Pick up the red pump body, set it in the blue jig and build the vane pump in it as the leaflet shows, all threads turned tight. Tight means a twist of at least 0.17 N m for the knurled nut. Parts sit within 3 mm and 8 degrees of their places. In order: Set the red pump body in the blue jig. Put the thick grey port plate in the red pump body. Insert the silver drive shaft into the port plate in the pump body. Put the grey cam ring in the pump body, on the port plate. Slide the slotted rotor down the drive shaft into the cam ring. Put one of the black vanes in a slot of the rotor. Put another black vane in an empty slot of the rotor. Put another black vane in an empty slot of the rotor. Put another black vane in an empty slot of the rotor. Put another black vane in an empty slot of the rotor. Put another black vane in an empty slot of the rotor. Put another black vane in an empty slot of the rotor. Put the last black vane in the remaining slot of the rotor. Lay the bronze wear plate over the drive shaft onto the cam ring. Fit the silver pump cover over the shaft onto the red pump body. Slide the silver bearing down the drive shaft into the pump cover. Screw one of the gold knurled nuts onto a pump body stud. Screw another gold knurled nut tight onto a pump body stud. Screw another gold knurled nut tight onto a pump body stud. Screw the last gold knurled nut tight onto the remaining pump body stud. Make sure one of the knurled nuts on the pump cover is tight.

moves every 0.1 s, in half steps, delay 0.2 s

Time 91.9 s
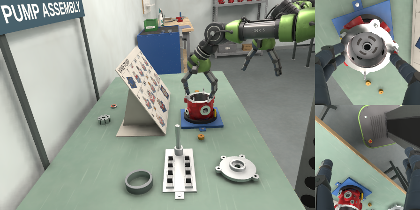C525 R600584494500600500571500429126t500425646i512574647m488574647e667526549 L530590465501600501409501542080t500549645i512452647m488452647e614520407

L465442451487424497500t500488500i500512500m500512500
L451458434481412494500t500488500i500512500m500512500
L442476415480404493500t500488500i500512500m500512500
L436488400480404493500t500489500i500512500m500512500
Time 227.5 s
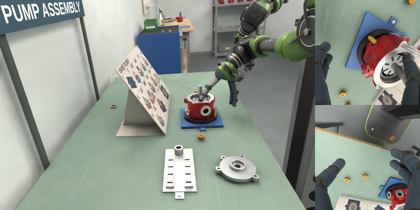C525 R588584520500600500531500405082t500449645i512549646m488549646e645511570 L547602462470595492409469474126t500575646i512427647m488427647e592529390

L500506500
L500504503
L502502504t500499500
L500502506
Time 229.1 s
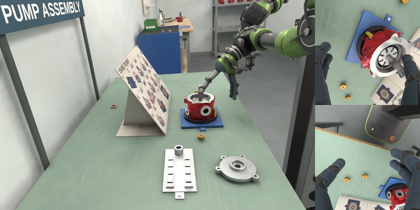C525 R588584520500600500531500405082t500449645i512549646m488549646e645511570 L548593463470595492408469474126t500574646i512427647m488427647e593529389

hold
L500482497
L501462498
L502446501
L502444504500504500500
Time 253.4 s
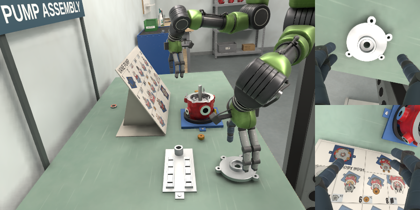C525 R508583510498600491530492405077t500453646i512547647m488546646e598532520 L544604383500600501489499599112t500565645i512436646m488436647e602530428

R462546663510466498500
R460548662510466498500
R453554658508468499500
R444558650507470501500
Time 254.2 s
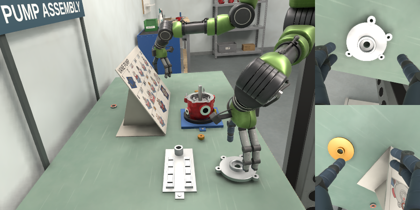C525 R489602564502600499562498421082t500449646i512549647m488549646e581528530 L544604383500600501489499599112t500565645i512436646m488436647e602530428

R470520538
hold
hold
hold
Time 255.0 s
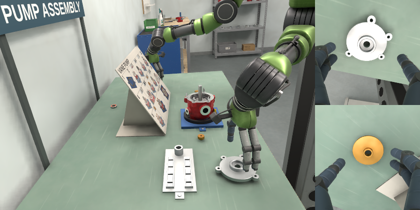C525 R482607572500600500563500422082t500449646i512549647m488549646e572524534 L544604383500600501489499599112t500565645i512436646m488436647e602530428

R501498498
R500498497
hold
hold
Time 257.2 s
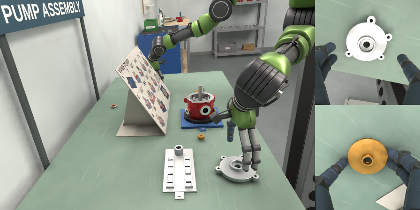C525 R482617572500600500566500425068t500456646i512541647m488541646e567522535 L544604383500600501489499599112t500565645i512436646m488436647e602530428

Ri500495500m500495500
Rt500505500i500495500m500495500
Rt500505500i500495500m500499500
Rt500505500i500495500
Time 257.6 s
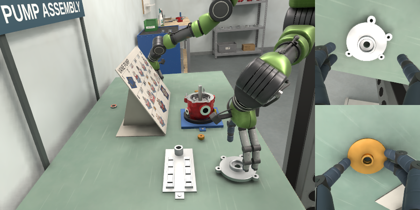C525 R482617572500600500566500425059t500461646i512537647m488537647e567522535 L544604383500600501489499599112t500565645i512436646m488436647e602530428

Rt500505500i500499500
Rt500505500
Rt500506499i500495499m500496500
Rt500518495i500485497m500486498
Rt500529490i500476495m500476495
Rt500532488i500473493m500473494
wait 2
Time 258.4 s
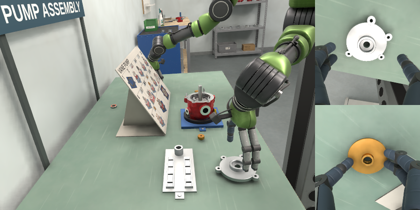C525 R482617572500600500566500425055t500465645i512537647m488538647e567522535 L544604383500600501489499599112t500565645i512436646m488436647e602530428

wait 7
R503494500
R503488500
R503482500
R500478500
hold
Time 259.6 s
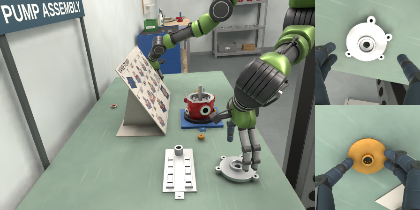C525 R482616572500600500566500425055t500465645i512537647m488538647e568522535 L544604383500600501489499599112t500565645i512436646m488436647e602530428

R500488500
hold
hold
hold
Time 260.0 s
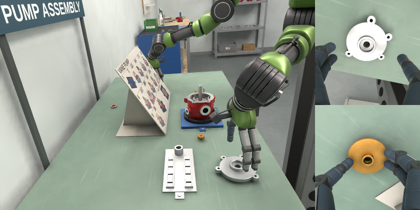C525 R482614572500600500566500425055t500465645i512537647m488538647e569523535 L544604383500600501489499599112t500565645i512436646m488436647e602530428

R513488482500494500500
R529476464500488500500
R554456444500482500500
R576438431500476500500
R592424418500470500500
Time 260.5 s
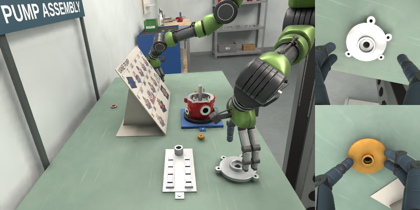C525 R485611567500600500570500428055t500465645i512537647m488538647e576526532 L543604383500600500489500599112t500565645i512436646m488436647e602530428

R597418407500464500500
R592418394500462500500
R581422382498460499500
R569428372498458499500
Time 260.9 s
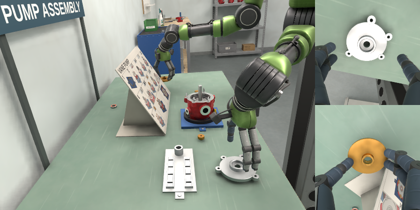C525 R501598553500600501582501443055t500466645i512537647m488538647e599532524 L544604383500600501489499599112t500565645i512436646m488436647e602530428

R562434365498458499500
R554440359497456500500
R549442355497456500500
R546446352498456499500
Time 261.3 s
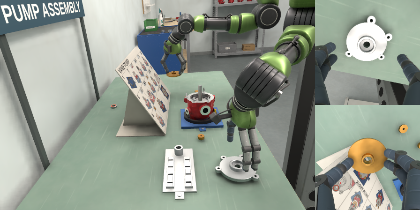C525 R511587531500600501593501464055t500466645i512538647m488538647e614532522 L544604383500600501489500599112t500565645i512436646m488436647e602530428

R545448351497456497500
R545452348497456497500
R543458347496456499500
R543468344496456499500
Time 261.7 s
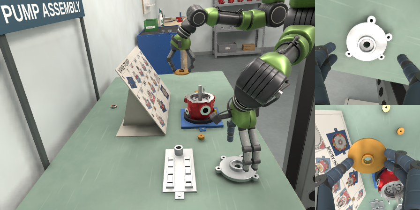C525 R519578506500600500599500488055t500466645i512538647m488538647e620532525 L544604383500600501489499599112t500565645i512436646m488436647e602530428

R543478344496456499500
R539494351497458497500
R537508366498460499500
R529514390500468500500
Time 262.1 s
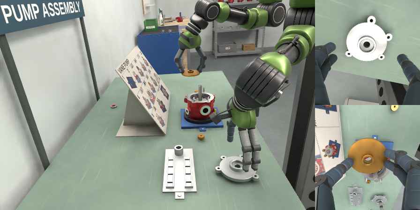C525 R527574478501600499599499516055t500466645i512538647m488538647e617532527 L544604383500600501489499599112t500565645i512436646m488436647e602530428

R523516419500476500500
R514510451
hold
hold
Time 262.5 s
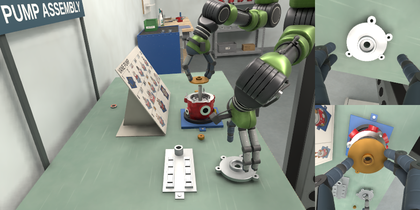C525 R530577466501600500596499529055t500466645i512538647m488538647e612532526 L544604383500600501489499599112t500565645i512436646m488436647e602530428

hold
hold
R500506500497500500500
R499514502
R499520502
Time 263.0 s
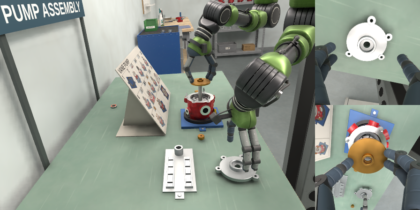C525 R531577465501600500596499529055t500466645i512538647m488538647e612532526 L544604383500600501489499599112t500565645i512436646m488436647e602530428

R500518500
R502512501
hold
hold
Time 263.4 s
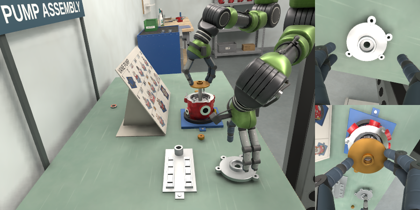C525 R530580465501600499596499529055t500466645i512538647m488538647e612532526 L544604383500600501489499599112t500565645i512436646m488436647e602530428

R503498500
hold
hold
hold
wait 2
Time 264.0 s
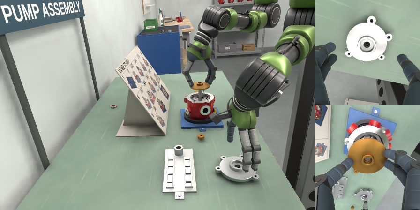C525 R530581465501600499596499529055t500466645i512538647m488538647e613532526 L544604383500600501489499599112t500565645i512436646m488436647e602530428

R503498503
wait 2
R504514501
R504532501
R504550501
R503554503
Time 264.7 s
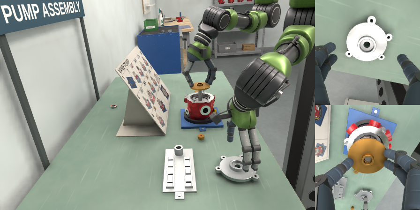C525 R530583465501600499596499529055t500466645i512538647m488538647e613532526 L544604383500600501489499599112t500565645i512436646m488436647e602530428

R503546503
R503536503500500500500m500474494
R503520500t500522494i500482496m500482496
R503510500t500502499i500498499m500498499
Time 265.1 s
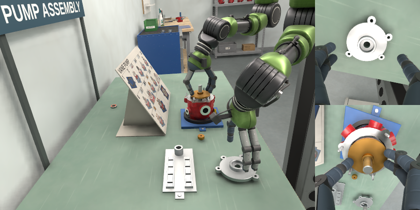C525 R531592465501600499596499529055t500466645i512538647m488538647e613532526 L544604383500600501489499599112t500565645i512436646m488436647e602530428

Rt500487501i500509500m500509500
Rt500484500i500511500m500511500
Rt500486500
Rt500495500
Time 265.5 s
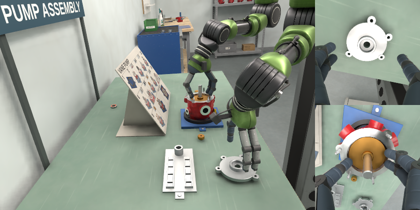C525 R531593465501600499596499529070t500456646i512544647m488544647e613532526 L544604383500600501489499599112t500565645i512436646m488436647e602530428

Rt500499500m500501500
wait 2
R502476501
R503452505500504500500t500504500i500496500m500497500
R509430529496520502500t500505500i500495500m500495500
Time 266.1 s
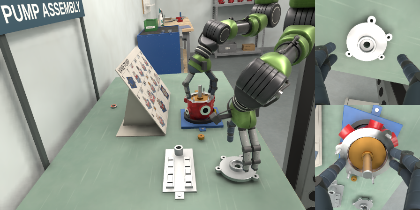C525 R531592465501600499596499529080t500451646i512548647m488548647e613532526 L544604383500600501489499599112t500565645i512436646m488436647e602530428

R520424560490542502500t500508500i500494500m500494500
R538434599489560501500t500503500i500498500m500498500
R553450631490570499500t500505500i500495500m500495500
R563466650495572496500i500495500m500495500
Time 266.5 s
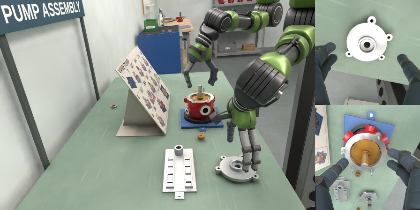C525 R533581473500600494599501511068t500457646i512543647m488543647e619531530 L544604383500600501489499599112t500565645i512436646m488436647e602530428

R568478657500572494500i500498500m500498500
R572486658505574494500t500515498i500489499m500490499
R575492655508574494500t500501500i500499500m500499500
R572494645511572496500t500497500
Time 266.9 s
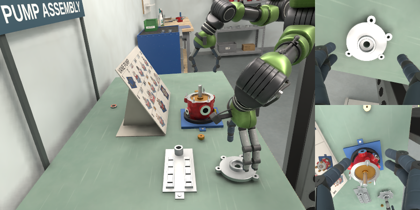C525 R543576498500600492595498470057t500464645i512538647m488538647e636527537 L544604383500600501489499599112t500565645i512436646m488436647e602530428

R569496634511568496500i500503500m500503500
R559496609510558498500
R545498582510544498500
R526498549507526498500
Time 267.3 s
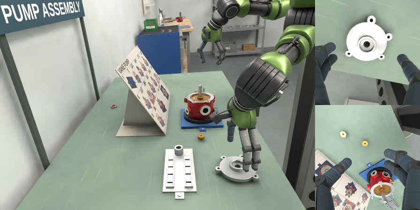C525 R555575523499600497574499433059t500461645i512538647m488538647e651521534 L544604383500600501489499599112t500565645i512436646m488436647e602530428

hold
R503500508503504500500
hold
hold
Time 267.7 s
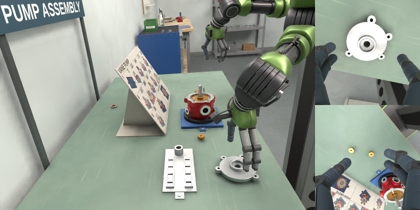C525 R558575527500600500569500427060t500461645i512538646m488538647e654520532 L544604383500600501489499599112t500565645i512436646m488436647e602530428

hold
hold
R500500500
R498502499
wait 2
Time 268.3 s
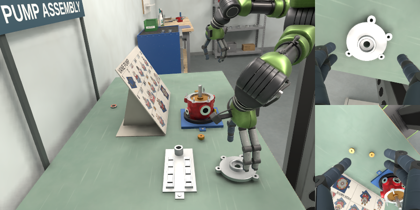C525 R558575527500600500569500427060t500461645i512538646m488538647e654520532 L544604383500600501489499599112t500565645i512436646m488436647e602530428

hold
L498518499
L496538499500498500500
L496556499
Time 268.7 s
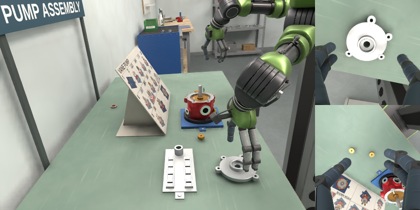C525 R557575527500600500569500427060t500461645i512538646m488538647e654520532 L544604383500600501489499599112t500565645i512436646m488436647e601530428

L497560497
L498554499
L500542500
L500524500
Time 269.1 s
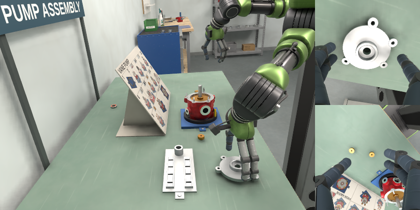C525 R557575527500600500569500427060t500461645i512538646m488538647e654520532 L543614383500600501488499599112t500565645i512436646m488436647e599531426

hold
hold
Lt500496500i500505500m500504500
Lt500495500m500505500
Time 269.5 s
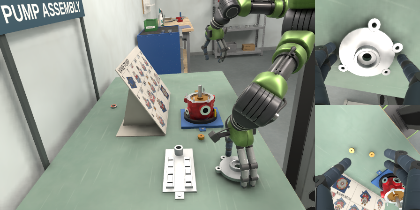C525 R557575527500600500569500427060t500461645i512538646m488538647e654520532 L543617383500600501488499599110t500564646i512437646m488437647e599531425

Lt500495500i500505500m500505500
Lt500495500i500505500m500505500
Lt500495500i500506500m500505500
Lt500495500i500506500m500505500
Lt500495500i500501500m500505500
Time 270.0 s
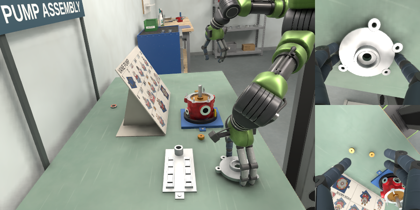C525 R557575527500600500569500427060t500461645i512538646m488538647e654520532 L543617383500600501488499599098t500558645i512443646m488443646e599531425

Lt500495501i500505501
L502500501t500482500i500515501m500514501
Lt500469498i500525500m500524500
Lt500465496i500529499m500528499
L500494500t500465495i500530498m500529498
L500488500
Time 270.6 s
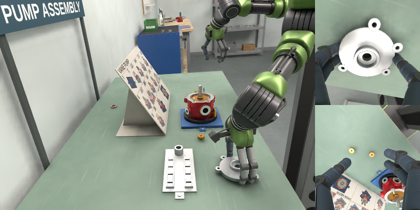C525 R557575527500600500569500427060t500461645i512538646m488538647e654520532 L543617383500600501488500599090t500553645i512445647m488446646e599531425

L501482498
L501480498
hold
L500490500
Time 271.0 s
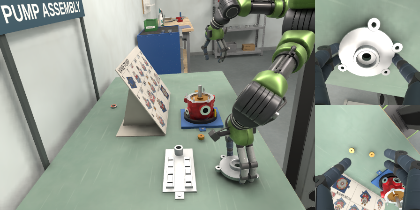C525 R557575527500600500569500427060t500461645i512538646m488538647e654520532 L543615383500600501488499599090t500552645i512445647m488446646e599531426

hold
hold
hold
hold
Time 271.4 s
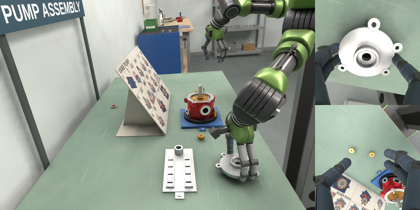C525 R557575527500600500569500427060t500461645i512538646m488538647e654520532 L543614382500600501488499599090t500552645i512445647m488446646e599531426

hold
hold
L500498500
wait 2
L499492510497518500500
L499486520495536503500
L499480528493554505500
L499480531493562505500
L502482534492568506500
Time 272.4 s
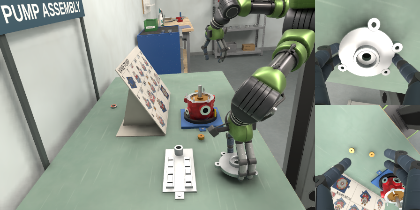C525 R557575527500600500569500427060t500461645i512538646m488538647e654520532 L542612385499600498504502600090t500552645i512445647m488446646e601531426

L501486533491568508500
L501488533491568508500
L502492531489568506500
L501492530489568506500
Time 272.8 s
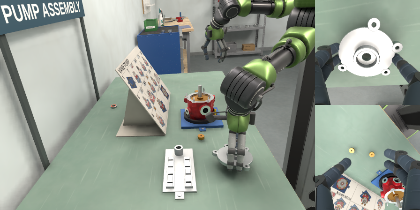C525 R557575527500600500569500427060t500461645i512538646m488538647e654520532 L542610389494600495538507592090t500552645i512445647m488446646e606530426

L500494527492568506500
L499494528493568505500
L500496527493568505500
L499496526493568505500
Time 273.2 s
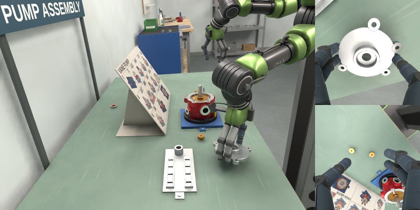C525 R557575527500600500569500427060t500461645i512538646m488538647e654520532 L542610394488599492570514570090t500553645i512445647m488446646e611529425

L500496524495570503500
L499492526494570500500
L499492526494570500500
L497490524496568499500
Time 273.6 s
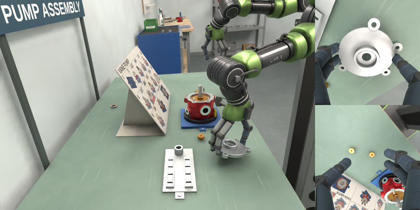C525 R557575527500600500569500427060t500461645i512538646m488538647e654520532 L542609399483598495591518537090t500553645i512445647m488446646e614529422

L497488524496568499500
L496484526497568497500
L496482526497568497500
L495480527495568496500
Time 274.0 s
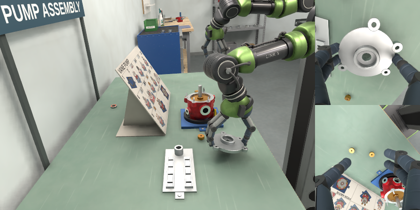C525 R557575527500600500569500427060t500461645i512538646m488538647e654520532 L541607404482598500598518492090t500553645i512445647m488446646e616528418

L495478527494570498500
L492474530494570498500
L491472532495570496500
L491468535495568496500
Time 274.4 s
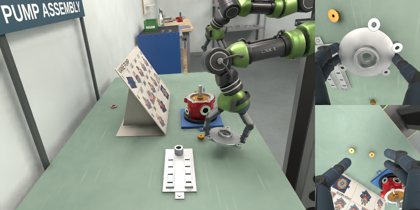C525 R557575527500600500569500427060t500461645i512538646m488538647e654520532 L540605408485599503590515458090t500553645i512445647m488446646e617528413

L490466536495568496500
L490462539495568496500
L487458542495568496500
L486454546495568496500
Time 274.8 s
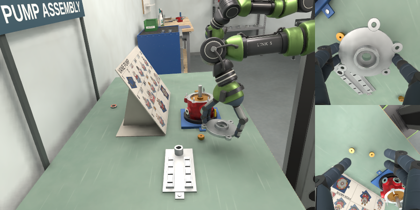C525 R557575527500600500569500427060t500461645i512538646m488538647e654520532 L538600413489599506566512426090t500552645i512445647m488446646e617528408

L486454549494568498500
L487452555494570498500
L487450558495570496500
L485448563497570497500
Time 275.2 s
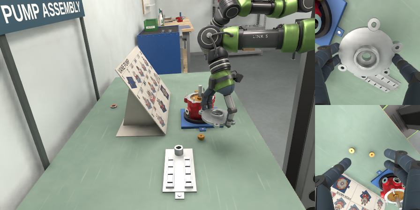C525 R557575527500600500569500427060t500461645i512538646m488538647e654520532 L536593421494600506533508406090t500552645i512445647m488446646e614528404

L485448566497568497500
L485452572497568497500
L486454578496568499500
L484458582498570499500
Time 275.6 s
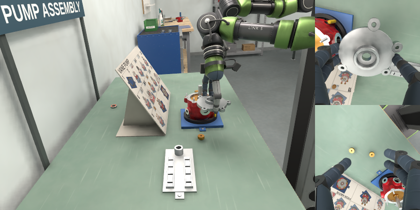C525 R557575527500600500569500427060t500461645i512538646m488538647e654520532 L534584432498600505493505400090t500552645i512445647m488446646e609529401

L486464586498570499500
L485474593499568502500
L487484597497568500500
L486494602496568502500
